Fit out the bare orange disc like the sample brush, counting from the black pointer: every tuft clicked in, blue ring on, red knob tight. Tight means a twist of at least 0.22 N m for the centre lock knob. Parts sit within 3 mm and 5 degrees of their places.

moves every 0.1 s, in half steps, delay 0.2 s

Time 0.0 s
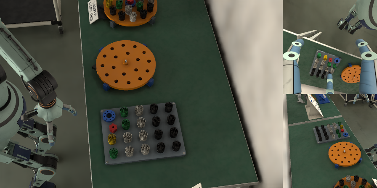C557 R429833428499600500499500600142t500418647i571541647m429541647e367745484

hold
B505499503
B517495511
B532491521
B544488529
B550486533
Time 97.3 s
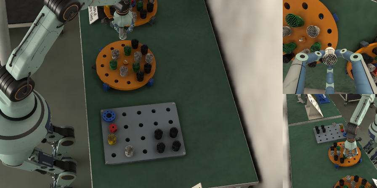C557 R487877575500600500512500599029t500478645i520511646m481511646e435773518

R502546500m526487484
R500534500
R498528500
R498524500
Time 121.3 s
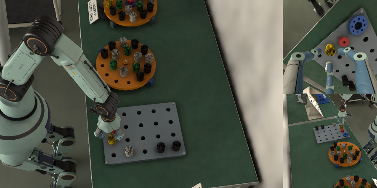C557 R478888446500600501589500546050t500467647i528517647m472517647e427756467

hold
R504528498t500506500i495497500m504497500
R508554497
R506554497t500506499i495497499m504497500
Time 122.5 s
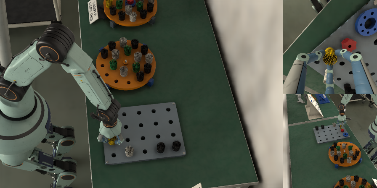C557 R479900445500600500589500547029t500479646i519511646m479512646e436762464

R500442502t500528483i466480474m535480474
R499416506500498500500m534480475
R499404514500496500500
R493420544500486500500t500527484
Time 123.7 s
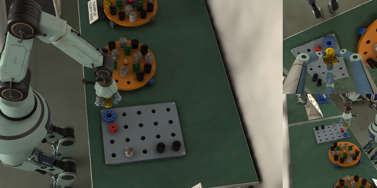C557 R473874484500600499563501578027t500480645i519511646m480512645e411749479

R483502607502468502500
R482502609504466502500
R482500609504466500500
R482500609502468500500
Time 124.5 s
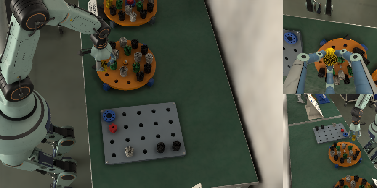C557 R465874531501600499519501598027t500480645i519511646m480512645e415751491

R493512550502484500500
R495510526
hold
R500502500502500500500
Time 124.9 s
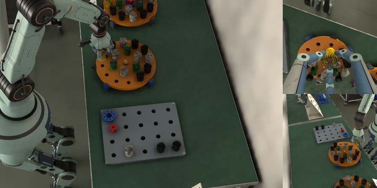C557 R463876543500600499506501600027t500480645i519511646m480512645e418754497

hold
R500500500
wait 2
R500526500
R500550498
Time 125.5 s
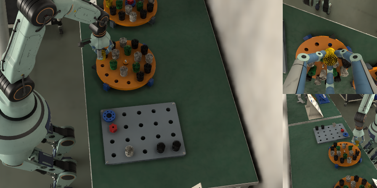C557 R463876543500600500506500600027t500480645i519511646m480512645e418754496

R500554498
R500544500
R500534500
R500526500
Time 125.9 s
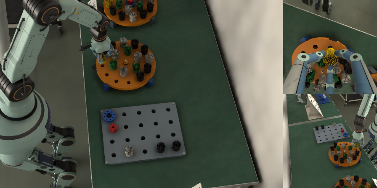C557 R463886543500600500506500600027t500480645i519511646m480512645e423758501

R500522500
R500522500
R500522500
R500524500
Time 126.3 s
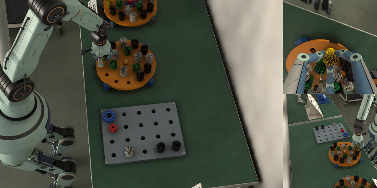C557 R463892543500600500506500600027t500480645i519511646m481512645e426760503

hold
hold
R502510500t500521489i473484483m526484484
R502500500t500507497i490494496m510494496
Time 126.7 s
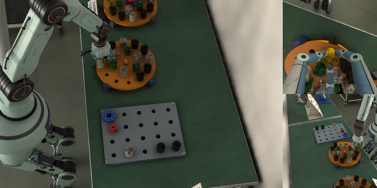C557 R463893543501600500506500600027t500480645i519511645m481512645e426760504

R502500500t500499500i500501500m499500500
R502496500t500497500i502501500m498501500
R502470500t500496500i503502500m496502500
R505444494t500490500i507504500m492504500
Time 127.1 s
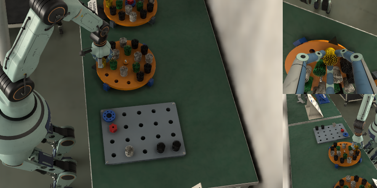C557 R463892543500600500506500600032t500478645i521512646m479513646e426760503

R515434473t500489501i507504500m493504501
R532440449500498500500t500493501m495502501
R548466429i502501501
R555490415500498500500
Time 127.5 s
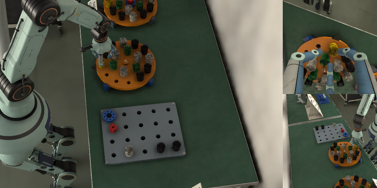C557 R467879537501600500505500600050t500467646i528516646m472517646e419754495

R558500412498496500500
R560500408
R558500410498498500500
R560500410498498500500
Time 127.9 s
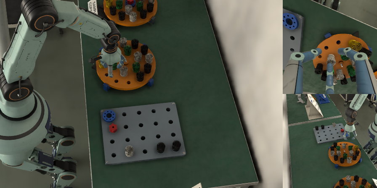C557 R479878518500600501503499600050t500467646i529517647m472516646e422754489

R560502412498498500500
R560502412498496498500
R558500410
R560500410498498500500
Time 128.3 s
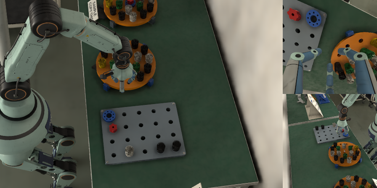C557 R492878498500600501501499600050t500467646i529516647m472516646e428756484

R560500410498498500500
R560500410498498498500
R560500410498498498500
R560502410498496500500
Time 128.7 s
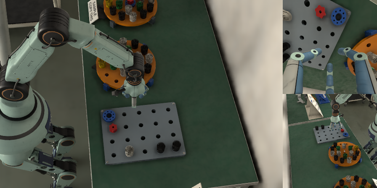C557 R506877477500600501499499600050t500467646i529516647m472516646e435761478

R560502410
R562500410498498500500
R560500410498498498500
R558504412498498498500
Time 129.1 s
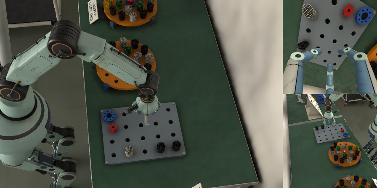C557 R519877457499600501497499600050t500467646i529516647m472516646e445768470

R555520417498498498500
R548538429498498500500
R531546457498498500500
R514546481
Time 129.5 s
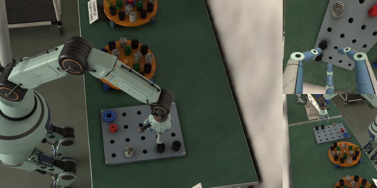C557 R530882439499600501496499600050t500467646i529516647m472516646e455780461

R502528496
hold
hold
hold
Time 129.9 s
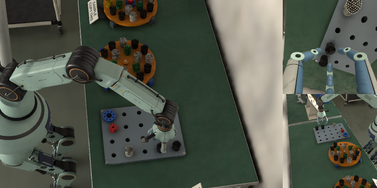C557 R532888437500600500495500600050t500467646i529516647m472516646e457784459

hold
R498528500t500505500i495497500m504498500
R496556500
R498556500i495497500m504498500
R500540500t500505500i495497499m504498500
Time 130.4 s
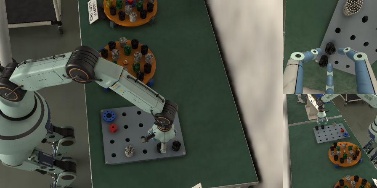C557 R531892437500600500495500600046t500469646i527515647m473515647e459786459

R500522500i495497499m504498500
R500506500t500504500i495497500m504498500
Rt500505500i496498500m504498500
Ri500501500m500499500
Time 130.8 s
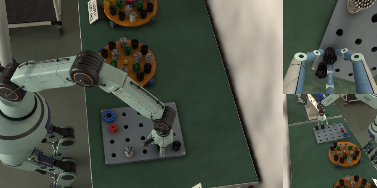C557 R531900437500600500495500600034t500475646i521512646m478513647e461789458

Rt500505498i492496497m508495497
R500496500t500516492i478487487m522487488
R500470500t500526485i467480475m534480476
R500440502t500528483i465479472m536480473
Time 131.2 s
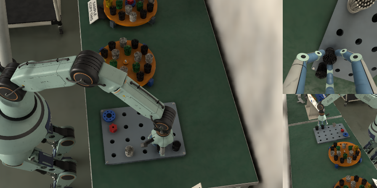C557 R531900437500600500495500600031t500477647i519512647m479512647e461789459

R495414506i465480474m535480474
R491404513t500527484
R474418537500502500500t500526485
R457446564500504500500
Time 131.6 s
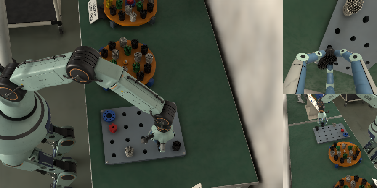C557 R531885438500600500495500600028t500479645i518510646m481512646e455780461

R445472581502504500500
R438492588502504502500
R438500592500504502500
R438500592500504502500
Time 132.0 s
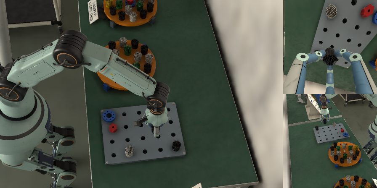C557 R521875452501600500498500600028t500479645i518511646m481512646e444767469

R438500592502506502500
R436500592502506500500
R438502588502504500500
R438502588502504502500
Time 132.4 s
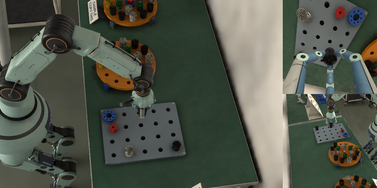C557 R507875472500600499502501600028t500479645i518510646m481512646e434760477

R440500590502504502500
R440500590502504502500
R440500590502506502500
R438500590
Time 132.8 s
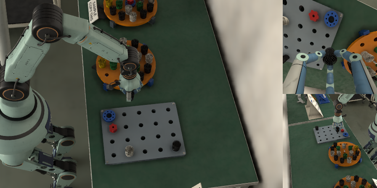C557 R494875492501600499505500600028t500479645i518510646m481512646e426755483

R438500590502504500500
R440500590502506500500
R442500588
R445502583502504502500i465481474
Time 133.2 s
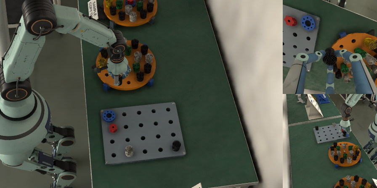C557 R481875512501600499509501600028t500479645i518510646m481512646e419753487

R459506562
R476510540
R488508521
hold
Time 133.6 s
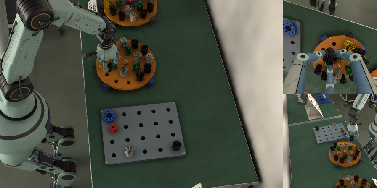C557 R470876528500600499511501599028t500479645i518511646m481512646e417752491

R500502500502502500500
hold
R500500500
hold
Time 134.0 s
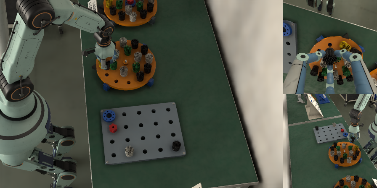C557 R469876530500600500512500599028t500479645i518511646m481512646e418753491

hold
R500524500
R498548500
R498552500
R500544500
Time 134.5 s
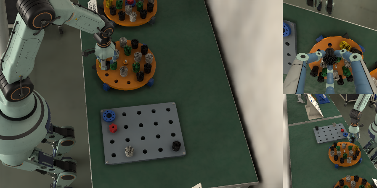C557 R469880529500600500512500599028t500479645i518511646m481512646e421754493

R500532498
R500526498
R500524500
R500522500
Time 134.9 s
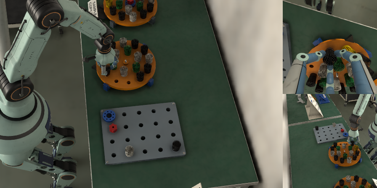C557 R469889529500600500512500599028t500479645i518511646m481512646e425757496

R500520500
R500524500
R502524500
hold
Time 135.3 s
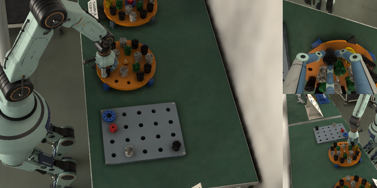C557 R469892529501600501512499599027t500479645i518511645m481512645e427758497

hold
R500510500t500514494i481489490m519489490
R500500500t500501500i499500500m501500500
R502500500t500498500i501501500m499501500
R502496500t500496500i503502500m497502500
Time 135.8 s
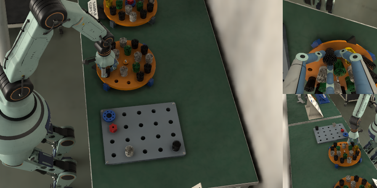C557 R469892530500600500512500599029t500478645i519511646m480513645e427758497

R500472500t500492500i507504500m494503500
R502446496t500490501i508505501m492503501
R518436478t500494501m494502501
R537442458t500497501
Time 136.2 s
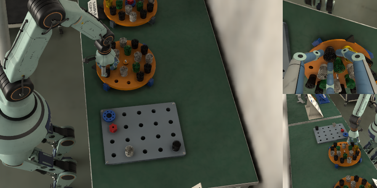C557 R469886529500600500512499599043t500470645i526515646m475516646e423756495

R555466441i501500500
R566488429
R568500425498502500500
R569502423
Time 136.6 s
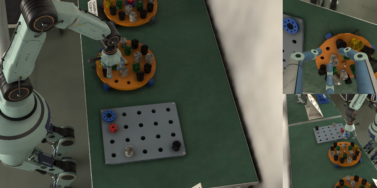C557 R480878517500600501512499599050t500467646i529516647m472516646e422754489

R569500423
R569500421498502500500
R569500423
R569500423498502498500
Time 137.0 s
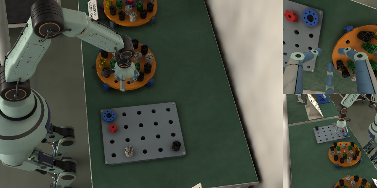C557 R495878499499600501513499599050t500467646i529516647m472516646e430757485

R571500423
R568500425
R571502423
R571502421498502500500
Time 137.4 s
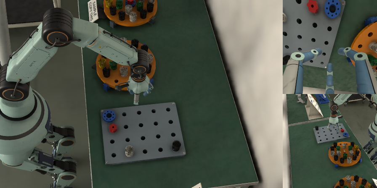C557 R510877482500600501514499599050t500467646i529516647m472516646e439763479

R571500423
R571500423498502498500
R571500423
R569500421
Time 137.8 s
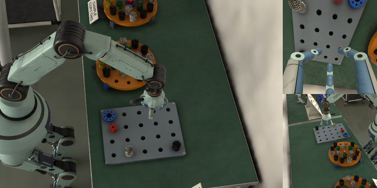C557 R525878465499600500515500599050t500467646i529516647m472516646e449772473

R571500421
R568504425500502498500
R562522432
R552540443
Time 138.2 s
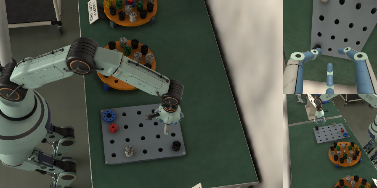C557 R541878448499600500516500599050t500467646i529516647m472516646e460786464

R534548463
R516544484
R502526496
hold
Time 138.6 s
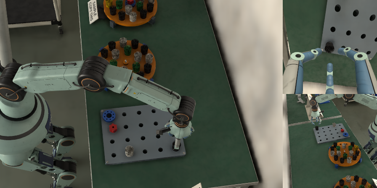C557 R548887439500600501516499599050t500467646i529516647m472516646e466799459

hold
hold
hold
R500528502t500504500i495498500m504498500
R500556502
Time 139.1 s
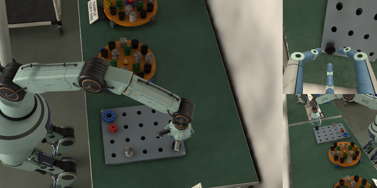C557 R548888439500600500516500599050t500467646i529516647m472516646e466799459

R500558500t500504500m504498500
R500540500t500504500i496497500m504498500
R498522500t500504500i496497500m504498500
Rt500504500i496497500m504497500
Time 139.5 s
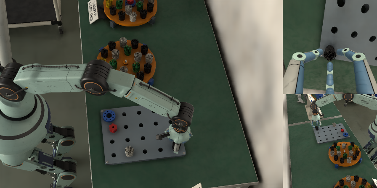C557 R548898439500600500516500599041t500471646i524514647m476514646e468804459

Rt500504500i495498500m504497500
Rt500504500i495498500m504497500
Rt500501500i498499499m501499499
R500494500t500511495i485491492m515491492
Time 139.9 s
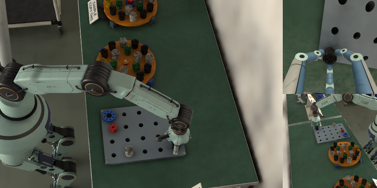C557 R548900439500600500516500599032t500476647i520512647m479512647e468804459

R500472500t500522488i472484481m529484481
R500444500t500529483i465480473m536480473
R498418502
R493404509500502502500
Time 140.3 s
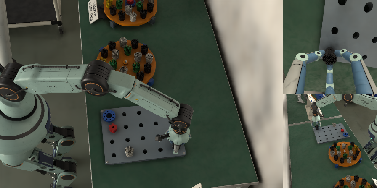C557 R548895439500600500516500599028t500478646i519511646m481511646e467801459

R475418531500506502500i466480474m534480475
R454442553500510500500
R440466570500514500500
R433488579500516502500
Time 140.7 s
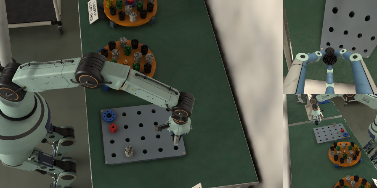C557 R544878444500600500519500598027t500479645i518511646m481511645e460787463

R433500581502514502500
R433502581502514502500
R431500579500516502500
R431500579500516502500
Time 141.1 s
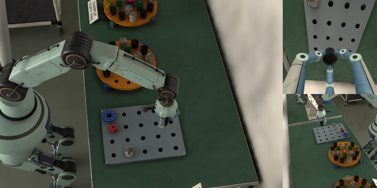C557 R530875461500600500530500595027t500479645i518511646m481511645e449772472

R433500581502514500500
R433500581502514500500
R433500579502514502500
R433500579502514502500
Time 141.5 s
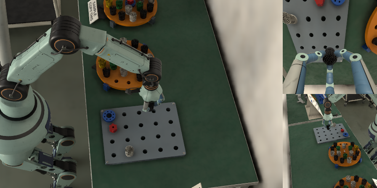C557 R515875479501600500541500591027t500479645i518511646m481511645e439763479

R433500579502516502500
R433500579502516502500
R435500578502514502500
R435500580500514500500
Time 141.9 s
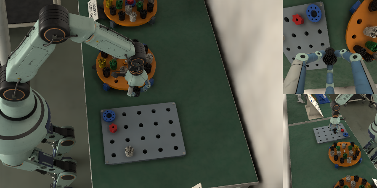C557 R500875497500600500552500586027t500479645i518511646m481511645e430758485

R436500576500514500500
R440502570502514502500
R456506554502510502500
R472510535502506502500t500526485i467479474m535481474
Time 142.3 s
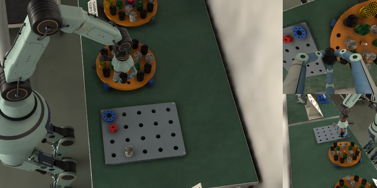C557 R486875514501600499561500580027t500479645i518511646m481511645e423755489

R486508517
hold
R500500500
hold
